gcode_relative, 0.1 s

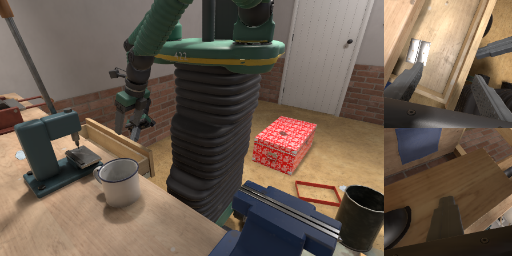R 324 -194 785, 75 49 -44, -34 86 38, 0. L 398 -102 928, 5 -39 -92, -99 -10 -1, 76. Base. Camera 818 501 1253, -72 -54 -44, -59 80 -2

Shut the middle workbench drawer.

T1 G91 G1 X14.5 Y-0.9 Z-0.5 A0.3 B-0.4 C-0.5 S0.0
